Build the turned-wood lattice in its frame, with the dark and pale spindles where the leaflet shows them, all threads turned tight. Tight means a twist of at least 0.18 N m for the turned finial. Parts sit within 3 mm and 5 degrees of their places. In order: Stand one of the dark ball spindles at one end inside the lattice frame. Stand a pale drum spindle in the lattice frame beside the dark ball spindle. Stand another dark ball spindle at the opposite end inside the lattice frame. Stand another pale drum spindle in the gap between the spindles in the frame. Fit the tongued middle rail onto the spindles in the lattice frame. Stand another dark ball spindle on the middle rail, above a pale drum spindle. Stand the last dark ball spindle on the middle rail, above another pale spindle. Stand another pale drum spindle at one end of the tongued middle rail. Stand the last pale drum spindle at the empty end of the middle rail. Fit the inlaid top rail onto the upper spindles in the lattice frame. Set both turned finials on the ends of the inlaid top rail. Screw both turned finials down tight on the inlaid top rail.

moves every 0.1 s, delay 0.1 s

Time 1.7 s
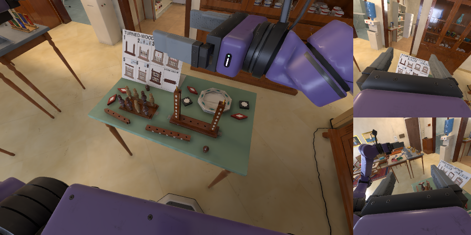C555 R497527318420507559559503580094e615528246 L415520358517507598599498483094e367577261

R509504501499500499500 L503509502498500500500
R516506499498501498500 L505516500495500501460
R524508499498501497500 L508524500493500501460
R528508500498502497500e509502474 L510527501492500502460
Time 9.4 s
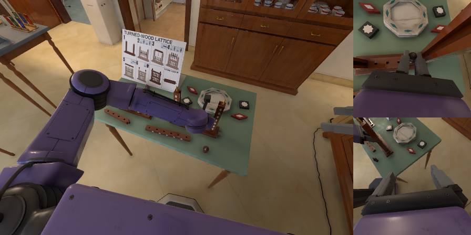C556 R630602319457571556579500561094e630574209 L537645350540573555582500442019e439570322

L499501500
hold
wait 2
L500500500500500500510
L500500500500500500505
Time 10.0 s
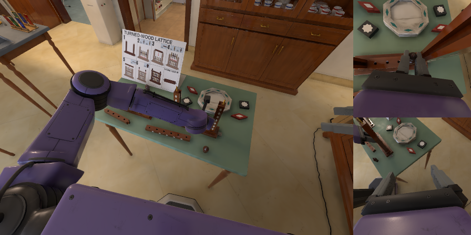C556 R630602319457571556579500561094e630574209 L537646350540573555582500442019e439570322

hold
hold
L500499499
L496495494
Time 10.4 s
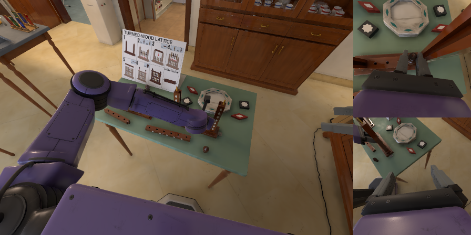C556 R630602319457571556579500561094e630574209 L537646350540573555582500442024e439570322

L490491488
L482485480
L472481477500499500500
L458483485500496500500
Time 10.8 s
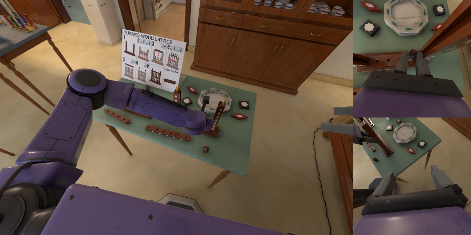C556 R630602319457571556579500561094e630574209 L535644348540573555582500442024e437569322

L444488498500492500512
L434493512500489500500
L429497519500487500500
L427498523500487501500
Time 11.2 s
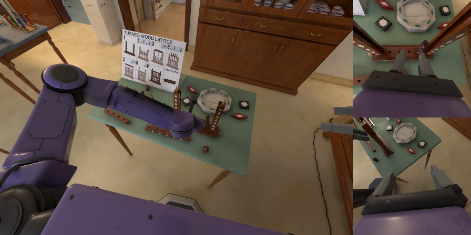C556 R630602319457571556579500561094e630574209 L520639345536573558585499447036e424564321

L426499524500487501500
L425499524500487501500
L425500524500487500500
L425499524500487500500
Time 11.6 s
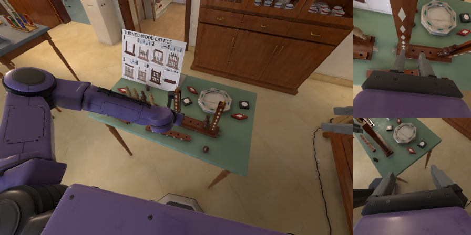C556 R630602319457571556579500561094e630574209 L501639351529573562590500457036e407563315

L425500524500487500500
L425499524500486500500
L426499524500487500500
L426499524500486501500
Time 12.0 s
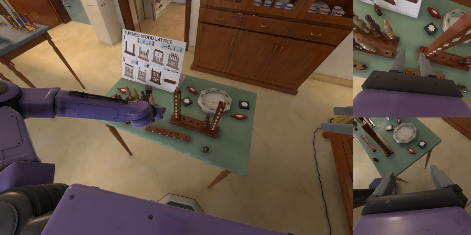C556 R630602319457571556579500561094e630574209 L475639360520573565596500472036e391563304

L428500524500487501500
L435504523500488501500
L446509523500490500500
L463517523
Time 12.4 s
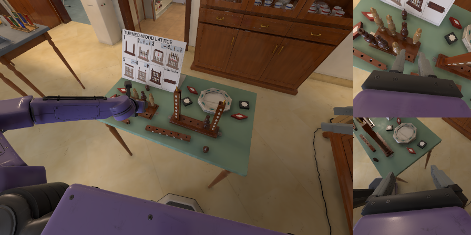C556 R630602319457571556579500561094e630574209 L456638366511573567599500484036e380565293

L479523523
L491526521
L497524518
L500517512
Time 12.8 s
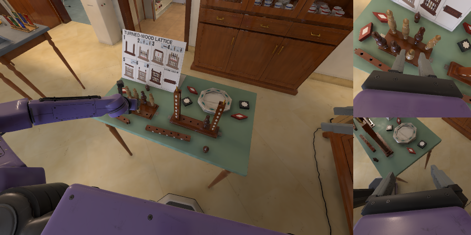C556 R630602319457571556579500561094e630574209 L444645374507573568600500491036e380566293

L500509506
hold
hold
hold
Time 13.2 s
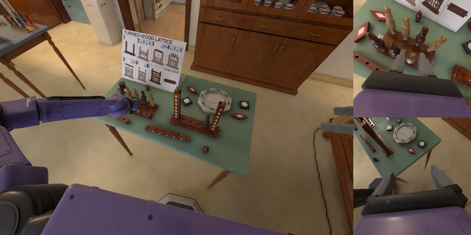C556 R630602319457571556579500561094e630574209 L444649377506573568600500491036e382567296

L500500500501499500464
hold
hold
L500500500500500500500
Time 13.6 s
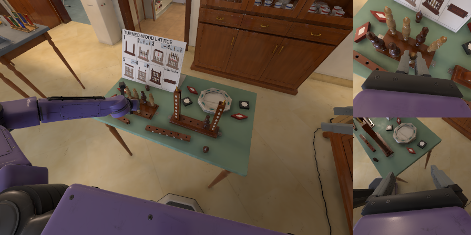C556 R630602319457571556579500561094e630574209 L444649377506573568600500491019e382567296

L500496500
L500488500
L506481498500501500500
L516477493500503500500
L531480486500505500500
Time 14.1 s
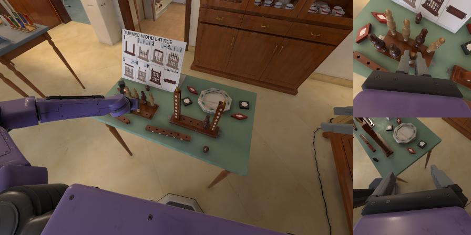C556 R630602319457571555579500561094e630574209 L444646377506573568600500491019e382567295

L547487480500508500500
L559493475500510500500
L566497472499511500500
L569499470499511500500
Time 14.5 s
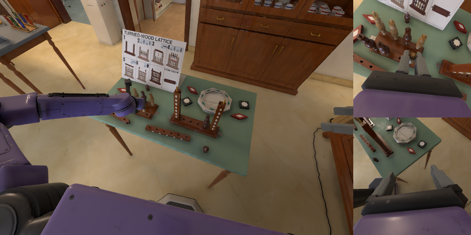C556 R630602319457571556579500561094e630574209 L456641372511573568599500484019e384564298

L569499469499511500500e534499530
L570499469500511500500
L569499469500512500500
L570499469500512500500
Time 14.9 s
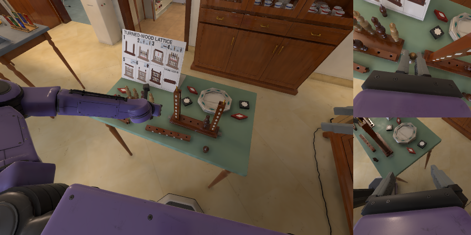C556 R630601319457571556579500561094e630574209 L477641363518573566596500473019e394563307

L569499469500512500500
L570499469500511499500
L569499469499511499500
L567499473499511499500
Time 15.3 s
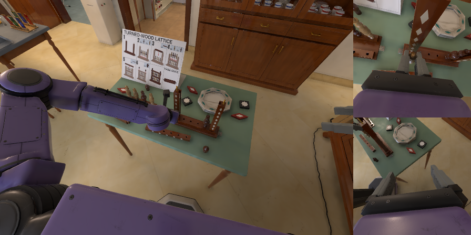C556 R630601319457571556579500561094e630574209 L495640355525573563593501463019e409562316

L563500479499511500500
L555501491500509500500
L544502506
L533503518
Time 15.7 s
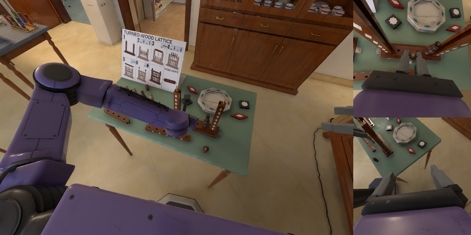C556 R630601319457571556579500561094e630574209 L518640347533574559588500452019e424563321

L523504523
L515503521
hold
hold
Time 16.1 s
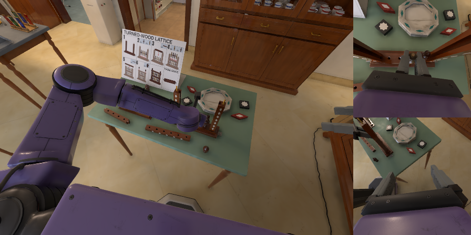C556 R630601319457571556579500561094e630574209 L527642352534574558586500450019e432565322

hold
hold
hold
L500502501
L500505501501500500500
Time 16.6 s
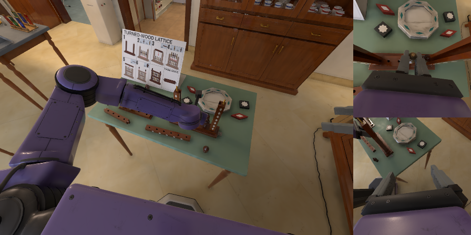C556 R630601319457571556579500561094e630574209 L528642354534573559586500449019e433566322

L500509500
L499512500
hold
L499506500
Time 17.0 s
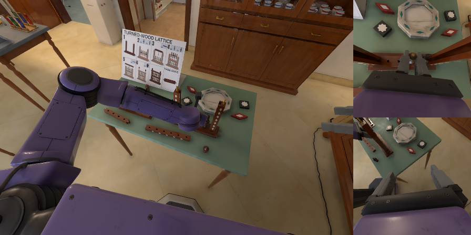C556 R630601319457571556579500561094e630574209 L528644354534573559586500449019e433567322

hold
hold
hold
L500500500500500500510
L500500500500500500508
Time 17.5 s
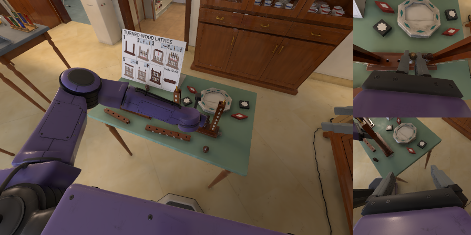C556 R630601319457571556579500561094e630574209 L528645354534573559586500449019e433568322

hold
hold
L499499499
L496495493
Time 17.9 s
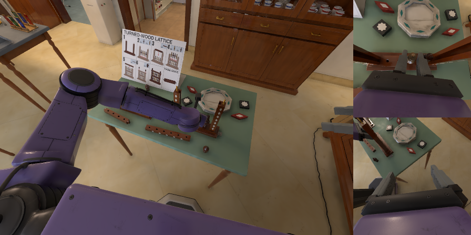C556 R630601319457571556579500561094e630574209 L528645354534573559586500449027e433568322

L491490486
L482484477
L471481473500499500500
L455483481500496500500
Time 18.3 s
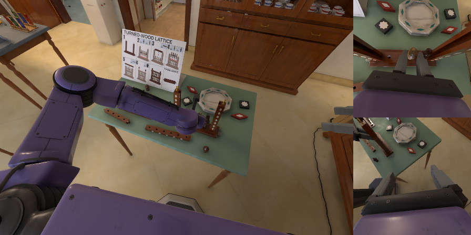C556 R630601319457571556579500561094e630574209 L524642349534573559586500449027e431566322

L440489492500493500509
L429494504500491500500
L423497510500489500500
L420499515500489500500
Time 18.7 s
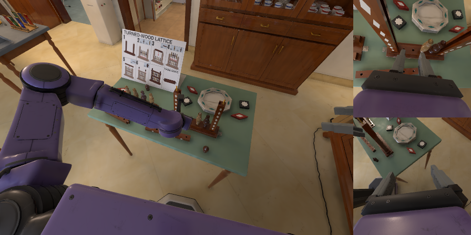C556 R630601319457571556579500561094e630574209 L507639347531573562589500455036e417562319

L420499517500489500500
L421500520500489500500
L422499522500489500500
L422499524500489500500
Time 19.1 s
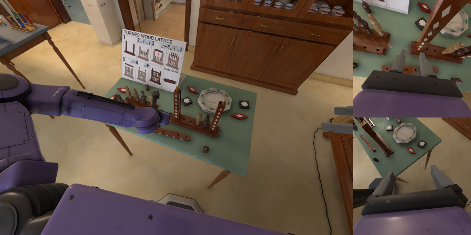C556 R630601319457571556579500561094e630574209 L483638353524573565594500466036e397561309

L422499525500489500500
L422499525500489500500
L422500526500489500500
L423500527500489500500
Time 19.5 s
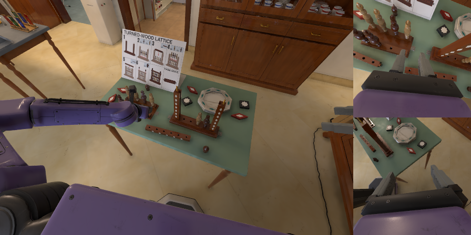C556 R630601319457571556579500561094e630574209 L462638359517572567597500475036e381564294

L426500530501489500500
L437503534501490500500
L451507537500491500500
L469516535
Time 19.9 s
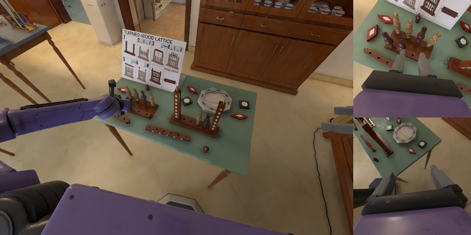C555 R630601319457571556579500561094e630574209 L437638370509572569599500487036e373567282

L484523532
L494526526
L499524520
L500518512
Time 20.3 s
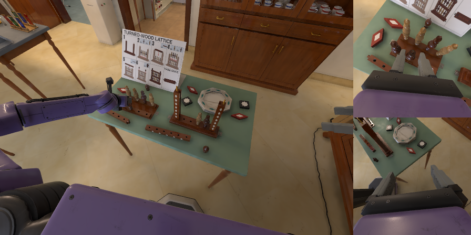C556 R630601319457571556579500561094e630574209 L431645380506573568600500491036e376567287

L501510506
hold
hold
hold
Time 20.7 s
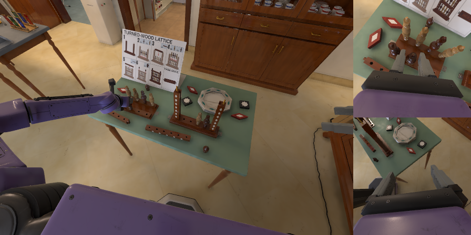C556 R630601319457571556579500561094e630574209 L432648382506572569600500491036e379567291

L500500500501500500464
hold
hold
L500500500500500500500
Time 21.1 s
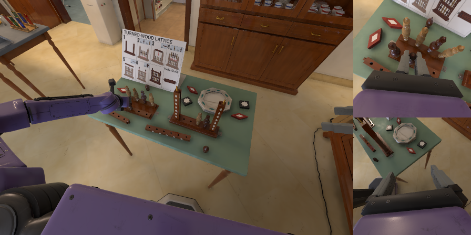C556 R630601319457571556579500561094e630574209 L432648382506572569600500491019e379567291

L500499500
L500492500
L502484499
L510479496
L522478490
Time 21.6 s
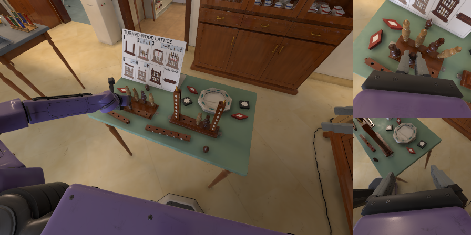C556 R630601319457571555579500561094e630574209 L432646382506572569600500491019e378566290

L538484484500501500500
L552490478
L561495474500502500500
L565498472499502500500
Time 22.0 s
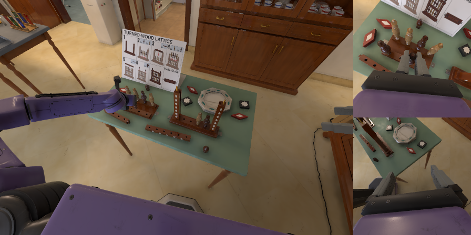C556 R630601319457571556579500561094e630574209 L443641377507572569600500490019e380564292

L567499471499502500500e531496534
L567499470499502500500e537496536
L568499470500502500500
L568499470500503500500
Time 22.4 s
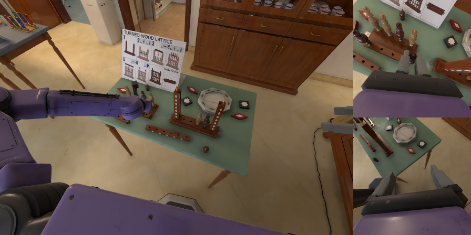C556 R630601319457571556579500561094e630574209 L463641368508573568599500489019e388563302

L567499470
L568499470500502499500
L567499470500502499500
L567499471
